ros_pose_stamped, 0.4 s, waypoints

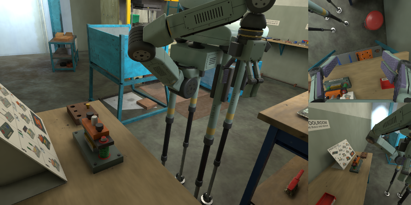R 392 308 304, 0 0 -100, 41 91 0, 102. Base. Camera 1000 522 523, -67 -60 -44, -69 72 7
pose: {position: {x: 0.3924, y: 0.3081, z: 0.3038}, orientation: {x: 0.211, y: 0.978, z: 0.001, w: 0.001}}
gripper: {position: 0.1017}
base: {forward: 0.0000, left: 0.0000, turn_left: 0.000}

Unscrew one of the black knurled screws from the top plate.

pose: {position: {x: 0.4398, y: 0.2575, z: 0.2849}, orientation: {x: 0.551, y: 0.835, z: 0.001, w: 0.000}}
gripper: {position: 0.0482}
base: {forward: 0.0000, left: 0.0001, turn_left: 0.000}
